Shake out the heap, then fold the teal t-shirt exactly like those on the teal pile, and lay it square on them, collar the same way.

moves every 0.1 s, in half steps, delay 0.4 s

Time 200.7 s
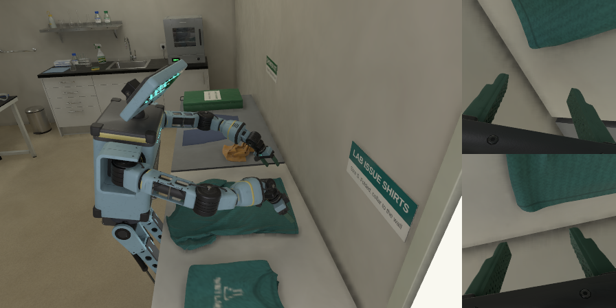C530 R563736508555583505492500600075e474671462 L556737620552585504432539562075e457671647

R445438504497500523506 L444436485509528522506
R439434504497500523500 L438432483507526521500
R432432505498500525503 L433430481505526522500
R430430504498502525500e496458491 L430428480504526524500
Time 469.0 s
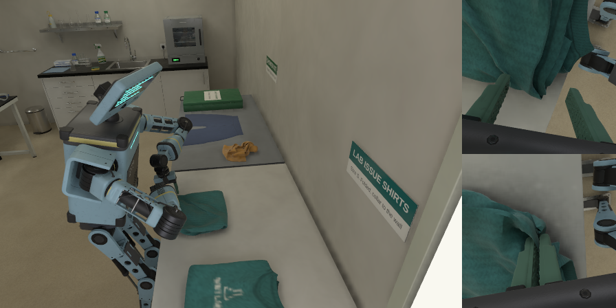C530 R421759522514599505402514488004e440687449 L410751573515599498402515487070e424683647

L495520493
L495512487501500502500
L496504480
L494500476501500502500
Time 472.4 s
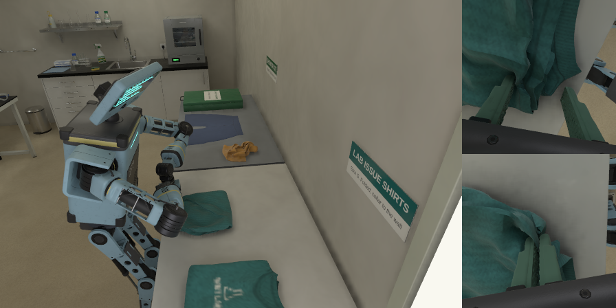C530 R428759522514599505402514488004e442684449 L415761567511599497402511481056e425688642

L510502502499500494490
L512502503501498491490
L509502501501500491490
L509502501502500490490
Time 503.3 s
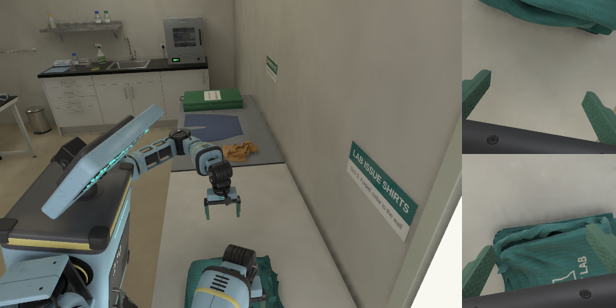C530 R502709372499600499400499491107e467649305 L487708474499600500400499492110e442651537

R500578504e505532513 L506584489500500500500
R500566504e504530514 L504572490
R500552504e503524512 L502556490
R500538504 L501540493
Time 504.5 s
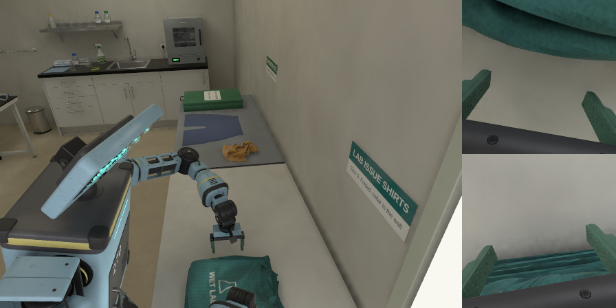C530 R502747371500600500400500491107e468666309 L490748470499600500400499492110e447670530

R498500525 L500500480
R498500525 L502500480
R498500525 L502500480
R498500527 L500498480
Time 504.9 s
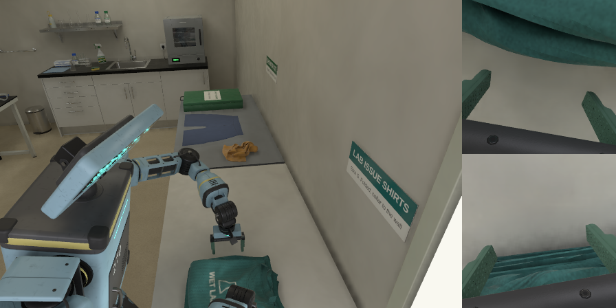C530 R502747374500600500400500491107e468667310 L490748468499600500400499492110e448671528

R499500524 L501498482
R498500525 L503500481
R497500523 L501500482
R500500520 L500500485
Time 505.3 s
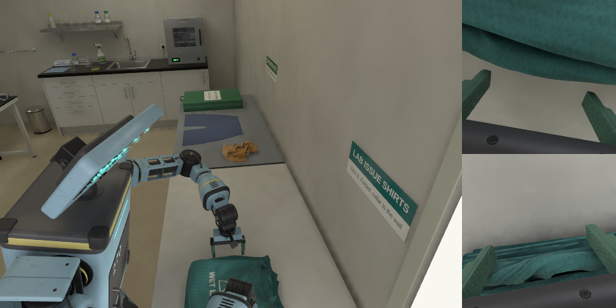C530 R501747379500600500400500491107e470668314 L490748463499600500400499492110e450671525

R500500515 L502500488
R498500512 L501500493
L500500496
hold
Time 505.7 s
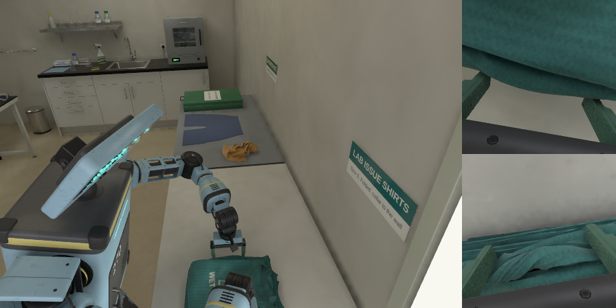C530 R501747385500600500400500491107e472668318 L491748459499600500400499492110e452672523

hold
hold
R501500482 L498500516
R504496464e490488472 L497496534e488486523
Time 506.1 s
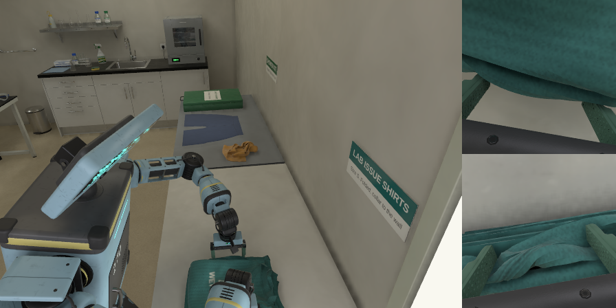C530 R501747387500600500400500491107e473669320 L491748458499600500400499492110e453672521

R505482450e486478458 L495480545
R503462446 L495462550
R502446460 L493444540
R502430480 L495426524
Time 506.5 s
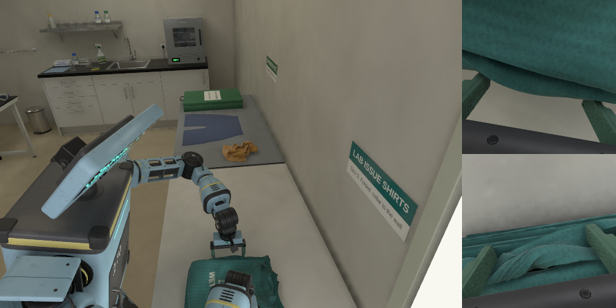C530 R501747384500600500400500491107e472669319 L490748460499600500400499492110e452672522

R501426491 L495418513
R501426493 L494418511
R500422496 L493418509
R499420498e498458496 L491418510
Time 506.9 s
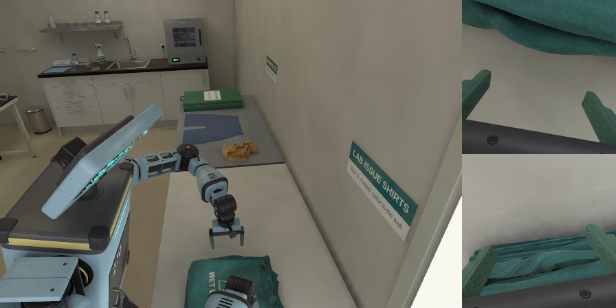C530 R502737375500600500400500491107e469663310 L489738469500600500400500492110e447666530

R499422503e500456500 L491418510
R498422505 L491418510
R498420505 L492418508e492458506
R499418507498498501500 L492418506500498500500
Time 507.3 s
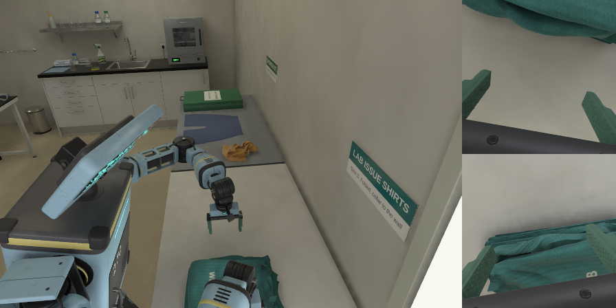C530 R502720374500600500400500491107e468656307 L488720471500600500400500492110e445658534

R498418510 L490418507
R496422510 L488420507501498502500
R497418514500498500500 L490418507
R496420517 L491422504500498500500
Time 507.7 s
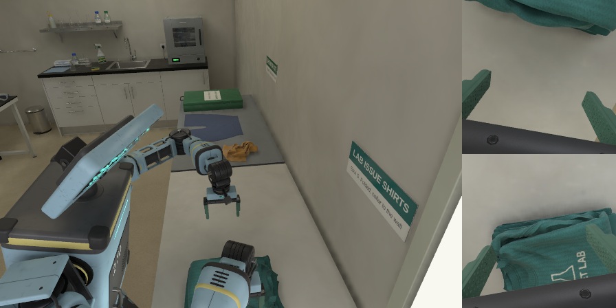C530 R502702375500600500400500491107e467647307 L486701473500600500400500492110e442650537

R496428517500498500500e502460519 L490432502500498500500
R497440514e502464519 L492442501500498500500
R498454512e503474516 L494454501e498472494
R498466512 L496466500
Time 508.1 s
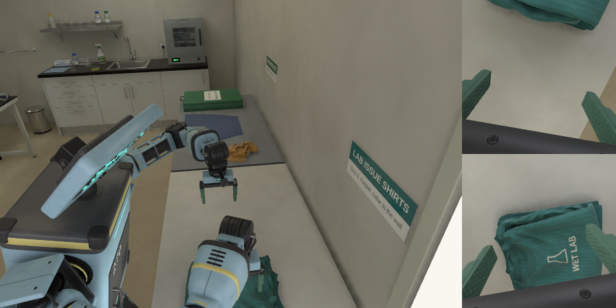C530 R501684378500600500401500489107e468639309 L484683475500600500400500490110e441642537

R499480507 L497482499
hold
hold
hold
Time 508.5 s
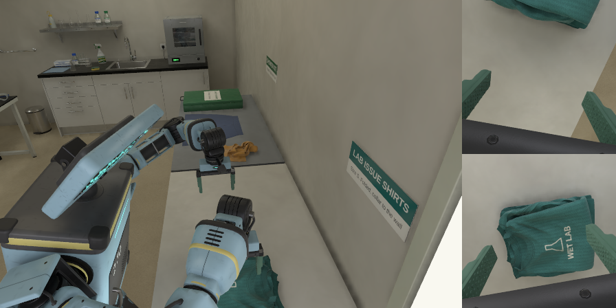C530 R501671381500600500401500489107e468632313 L482671475500600500401500489110e440636537

hold
hold
hold
hold
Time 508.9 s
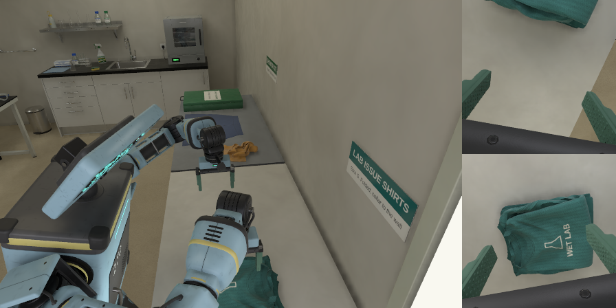C530 R500670381499600500401500489107e468630314 L482670475500600500401500489110e440635536

hold
hold
hold
hold
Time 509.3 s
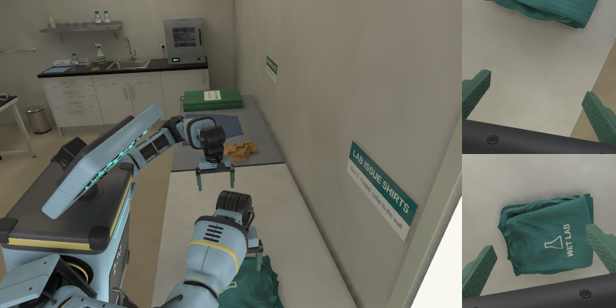C530 R500670381500600500401500489107e468630314 L482670475500600500401500489110e440635536

hold
hold
hold
hold
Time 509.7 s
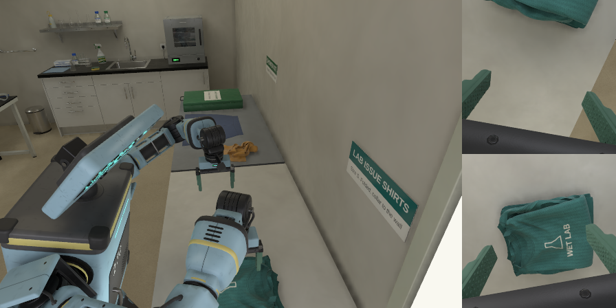C530 R500670381500600500401500489107e468630314 L482670475500600500401500489110e440635536

done
